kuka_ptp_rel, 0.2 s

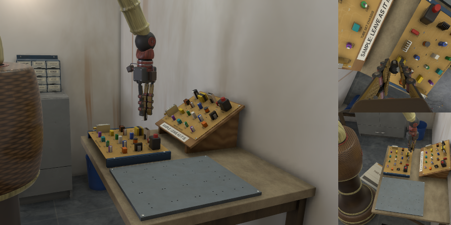R joints 0 33 38 78 -1 31 78, 633 0 120, 0 -1 -100, -97 -23 0, 23. Torso joints 413. Camera -152 -984 412, 67 71 -23, 73 -68 4

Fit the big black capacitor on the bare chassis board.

PTP_REL {A1 -3.59, A2 1.88, A3 0.23, A4 -1.17, A5 0.08, A6 -0.79, A7 21.43}
GRIP(14.8)
